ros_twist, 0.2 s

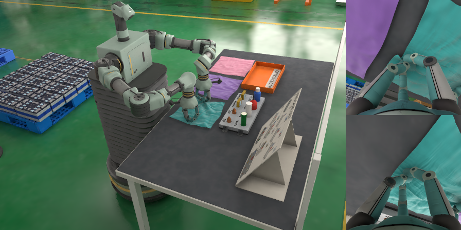R 486 -129 11, 0 -7 -100, -3 100 -7, 6, tips 0 15 138, 9 2 142, -9 2 142. L 480 81 13, 0 7 -100, 88 -48 -3, 11, tips 0 8 141, -20 12 131, -6 -5 138. Base. Camera 1138 -1270 990, -45 68 -58, 86 49 -9

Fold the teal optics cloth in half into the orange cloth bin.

right_twist: {linear: {x: 0.000, y: 0.000, z: 0.002}, angular: {x: 0.00, y: 0.00, z: 0.00}}
right_gripper: {position: 0.004}
right_thumb: {thumb_x: 0.000, thumb_y: -0.011, thumb_z: -0.002}
right_index: {index_x: -0.017, index_y: -0.007, index_z: -0.002}
right_middle: {middle_x: 0.013, middle_y: -0.009, middle_z: -0.002}
left_twist: {linear: {x: 0.000, y: 0.000, z: 0.000}, angular: {x: 0.00, y: 0.00, z: 0.00}}
left_gripper: {position: 0.008}
left_thumb: {thumb_x: 0.000, thumb_y: -0.022, thumb_z: -0.005}
left_index: {index_x: -0.005, index_y: 0.004, index_z: -0.003}
left_middle: {middle_x: 0.018, middle_y: 0.009, middle_z: -0.008}
cmd_vel: {linear: {x: 0.000, y: 0.000}, angular: {z: 0.00}}
